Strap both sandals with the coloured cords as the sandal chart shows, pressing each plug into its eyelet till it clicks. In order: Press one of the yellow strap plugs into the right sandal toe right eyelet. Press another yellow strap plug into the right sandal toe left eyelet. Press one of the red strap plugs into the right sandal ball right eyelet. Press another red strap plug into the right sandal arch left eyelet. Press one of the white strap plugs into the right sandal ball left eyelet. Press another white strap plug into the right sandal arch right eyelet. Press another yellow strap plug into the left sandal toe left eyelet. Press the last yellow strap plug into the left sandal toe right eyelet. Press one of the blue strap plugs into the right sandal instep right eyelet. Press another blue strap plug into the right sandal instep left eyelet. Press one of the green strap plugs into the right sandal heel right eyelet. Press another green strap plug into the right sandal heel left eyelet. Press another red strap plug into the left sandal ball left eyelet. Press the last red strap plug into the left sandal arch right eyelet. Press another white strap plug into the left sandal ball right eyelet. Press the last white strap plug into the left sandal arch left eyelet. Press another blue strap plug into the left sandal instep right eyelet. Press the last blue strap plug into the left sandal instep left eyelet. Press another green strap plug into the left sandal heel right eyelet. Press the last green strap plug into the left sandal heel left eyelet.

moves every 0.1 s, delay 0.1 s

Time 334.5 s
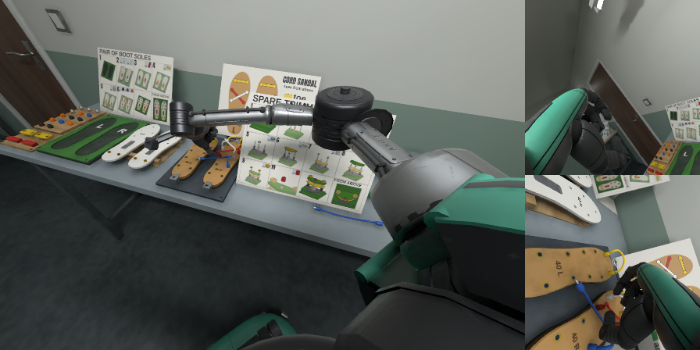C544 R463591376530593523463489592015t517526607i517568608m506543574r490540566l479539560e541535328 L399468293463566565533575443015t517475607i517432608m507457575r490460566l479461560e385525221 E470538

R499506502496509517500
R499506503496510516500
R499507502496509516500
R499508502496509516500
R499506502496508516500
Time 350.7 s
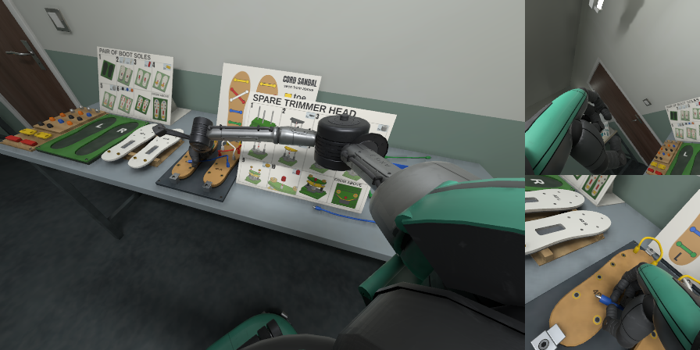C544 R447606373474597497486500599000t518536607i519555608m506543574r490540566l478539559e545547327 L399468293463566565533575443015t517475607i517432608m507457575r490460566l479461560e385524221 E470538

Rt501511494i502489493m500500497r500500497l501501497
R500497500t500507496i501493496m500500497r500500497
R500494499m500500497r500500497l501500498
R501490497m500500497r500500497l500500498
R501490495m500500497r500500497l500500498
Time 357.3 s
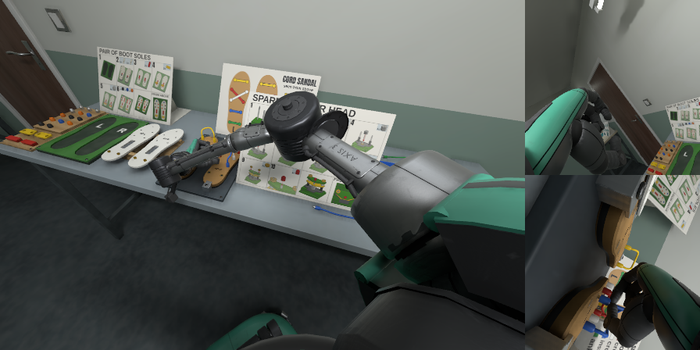C544 R468599375577537552442507581000t517538607i519552608m507545563r490543556l478542551e520538322 L399468293463566565533575443015t517475607i517432608m507457575r490460566l479461560e384524222 E470538

R498511499
R498508499
hold
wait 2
R499503499
R500500499
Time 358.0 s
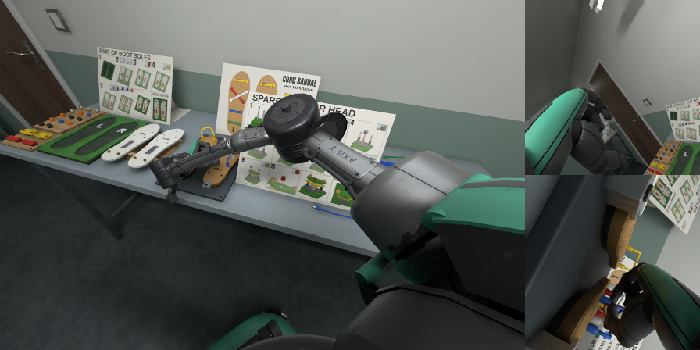C544 R468600375577537552442507581000t517538607i519552609m507545563r490543556l478542551e519539322 L399468293463566565533575443015t517475607i517432608m507457575r490460566l479461560e384524222 E470538

R500500499t502514491i503488491m500500502r500499502l500499501
Rt501503497i500500497m500499504r500499504l501498505
Rt500495500i499508499m500499509r500496507
Rt501493501i499510499m500499506r500498508l501498507
Rt501493502i499509500r500499505
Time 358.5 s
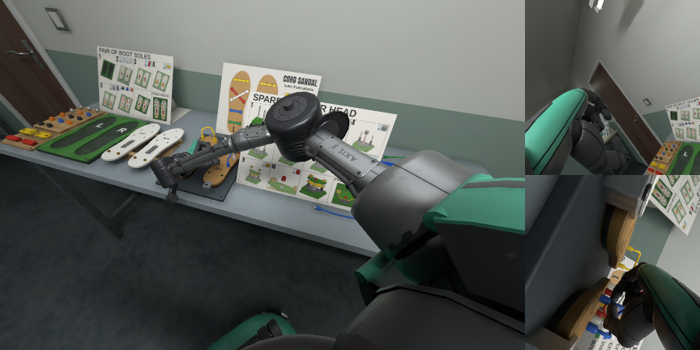C544 R469600374577538552442507581000t517537606i519555608m507544567r490541560l479540555e520538322 L399468293463566565533575443015t517475607i517432608m507457575r490460566l479461560e385524221 E470538

Rt500496500i499504500m500500502r500501503
Rt500500499
R500499499t500497499i500502500m500500504r500500501
R498497498t499495500i499505500m500500502
R496495497m500500502
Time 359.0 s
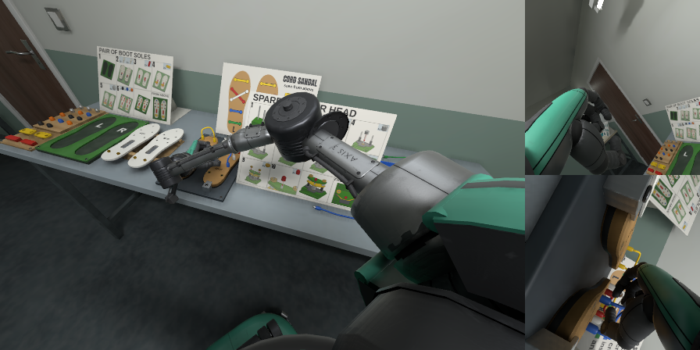C544 R468600374577538552442507581009t518530606i518564607m507543573r490540566l479539559e520538321 L399468293463566565533575443015t517475607i517432608m507457575r490460566l479461560e385524221 E470538

R493490496
R493484495t500499500
R496476497
R501470501499500502500
R507461508496501505500
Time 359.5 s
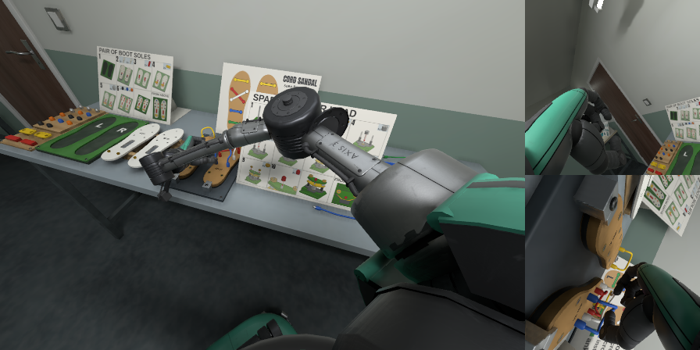C544 R466593372577538552442507581015t517526606i517568607m507543574r490540566l479539559e520535321 L399468293463566565533575443015t517475607i517432608m507457575r490460566l479461560e385524221 E470538

R512453513494501509500
R515450517493501512500
R517451518492501513500e536474507
R518452520491502513500
R518451520491502513500
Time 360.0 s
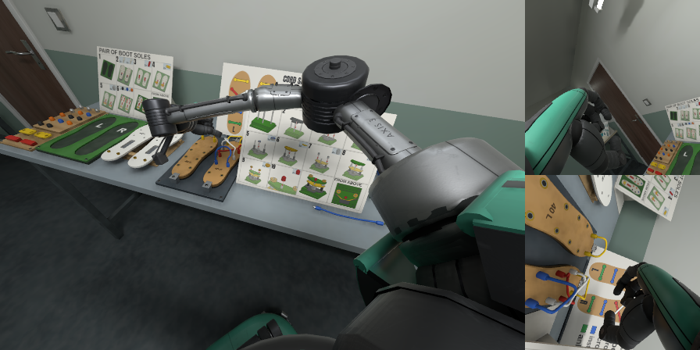C544 R471571379570555547441506581015t517526606i517568607m507543574r490540566l479539559e534523326 L399468293463566565533575443015t517475607i517432608m507457575r490460566l479461560e385524221 E470538

R519452520491501514500
R519451520492501514500
R519452521492501514500e522485497
R518453520492501513500
R518455519492501513500
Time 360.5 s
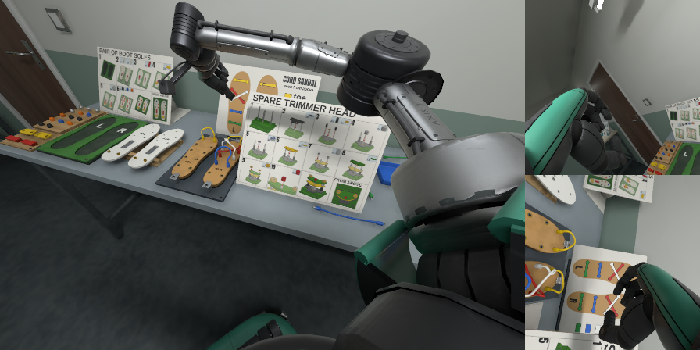C544 R480547389554576535442504581015t517526606i517568607m507543574r490540566l479539559e549515326 L399468293463566565533575443015t517475607i517432608m507457575r490460566l479461560e385524221 E470538

R516459517493501512500
R513468514494501509500
R509477510496501507500
R505487505
hold
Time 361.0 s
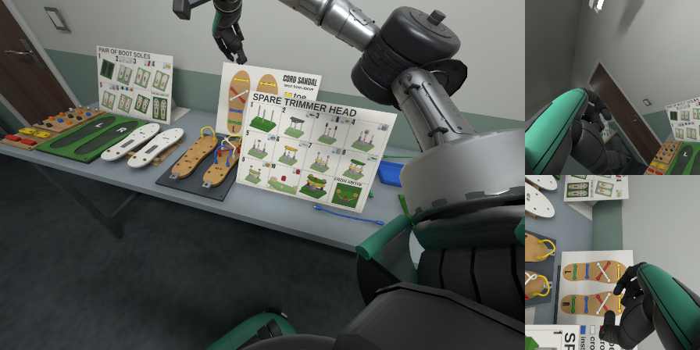C544 R487529396539589524443503582015t517526606i517568607m507543574r490540566l479539559e552510324 L399467293463566565533575443015t517475607i517432608m507457575r490460566l479461560e385524221 E470538

R500499500500500500500
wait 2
B500499499
B501495492
B503487480
B504478465
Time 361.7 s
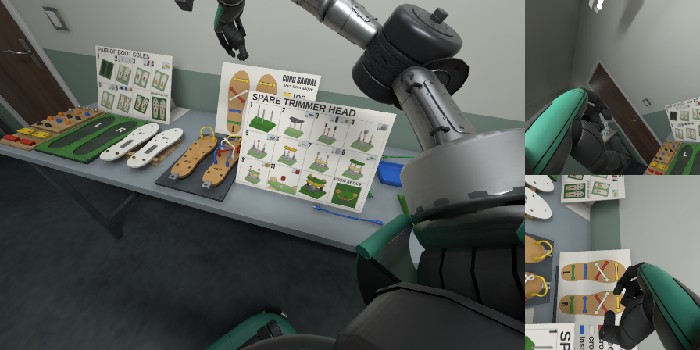C544 R488527397538589524443503582015t517526606i517568607m507543574r490540566l479539559e553510325 L399467293463566565533575443015t517475607i517432608m507457575r490460566l479461560e385524222 E470538

B505469451
B506462439
B507456431
B507453426
B507452424
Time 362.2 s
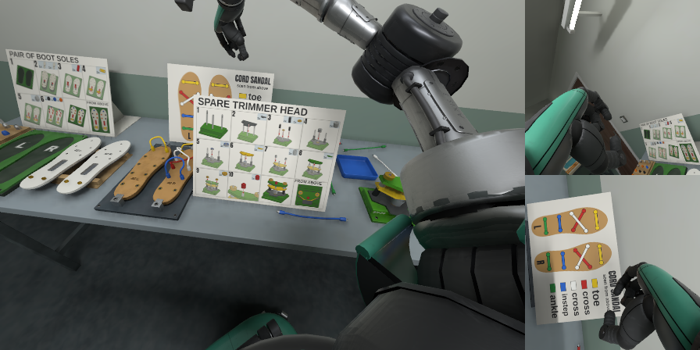C545 R488528397538589524443503582015t517526606i517568607m507543574r490540566l479539559e558510324 L399468293463566565533575442015t517475607i517432608m507457575r490460566l479461560e387524226 E470538

B507453426
B506456431
B506461439
B505469450
B504478464
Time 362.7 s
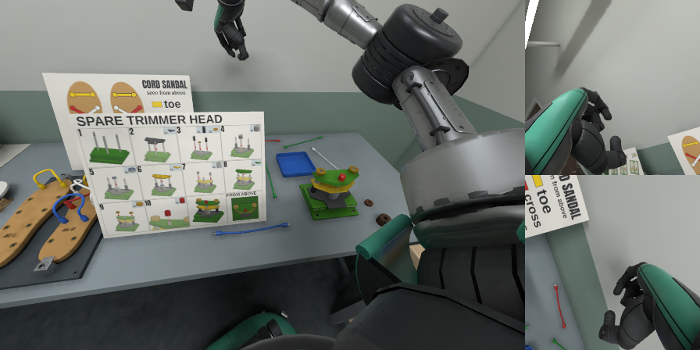C545 R488528397538589524443503582015t517526606i517568607m507543574r490540566l479539559e552510323 L399467293463566565532575442015t517475607i517432608m507457575r490460566l479461560e384524221 E470538

B502487479
hold
hold
hold
hold
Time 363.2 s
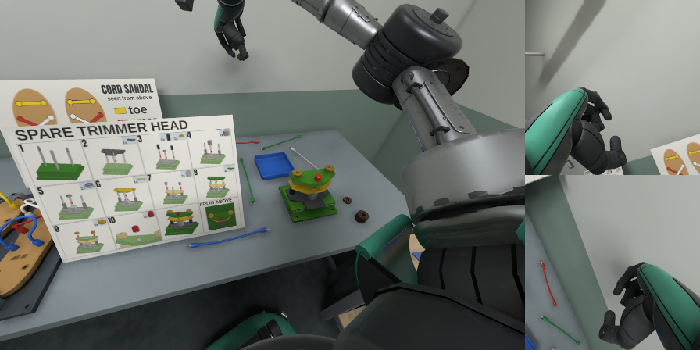C545 R488527397538589524443502582015t517526606i517568607m507543574r490540566l479539559e553510324 L399467293463566565533575443015t517475607i517432608m507457575r490460566l479461560e385524221 E470538

hold
R507511504498500503500
R512523506496501506500
R518535509494501510500
R522542511493501512500
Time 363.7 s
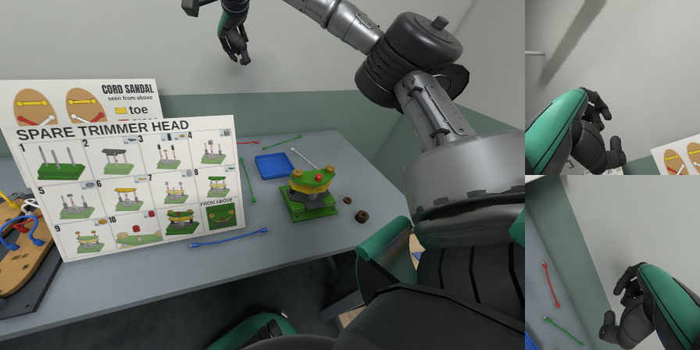C544 R490532398535591522443502582015t517526606i517568607m507543574r490540566l479539559e556513325 L399467293463566565533575443015t517475607i517432608m507457575r490460566l479461560e385524221 E470538

R525546512492502513500
R525546513492502512500e528521498
R524546512492501513500
R524546512492501513500
R524546512492501513500
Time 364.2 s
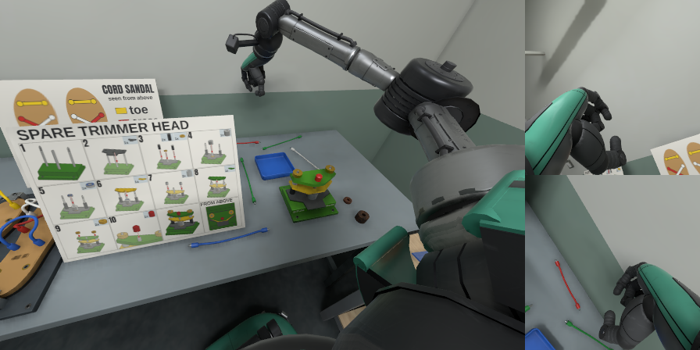C544 R501555403514599508444501583015t517526606i517568607m507543574r490540566l479539559e570525325 L399467293463566565533575443015t517475607i517432608m507457575r490460566l479461560e385524221 E470538

R524546513493502513500
R525546513493502513500
R525547512492501512500
R523547511493501512500
R520548510494501511500
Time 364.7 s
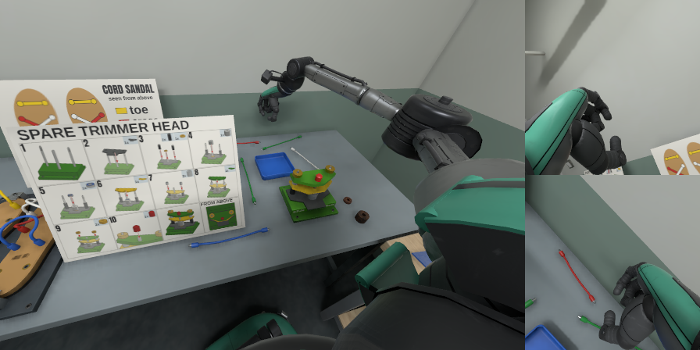C544 R512580409492599494446501584015t517526606i517568607m507543574r490540566l479539559e578536323 L399467293463566565533575443015t517475607i517432608m507457575r490460566l479461560e385524221 E470538

R515546507496501508500e497517500
R508543504497501504500
R504534502499501502500
R501526500
R500514500
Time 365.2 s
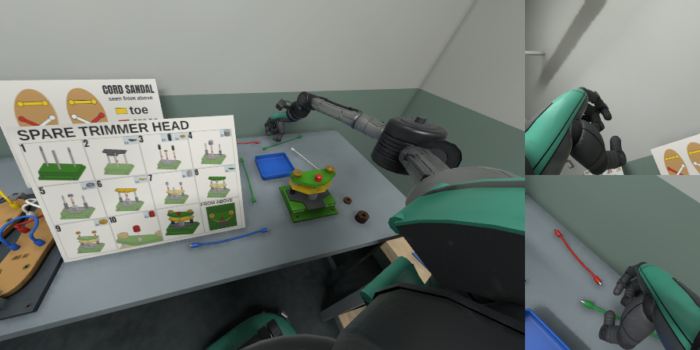C544 R518602412479597487447500585015t517526606i517568607m507543574r490540566l479539559e576545322 L399468293463566565533575443015t517475607i517432608m507457575r490460566l479461560e385524221 E470538

R500505500
hold
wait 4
R501499500
hold
hold
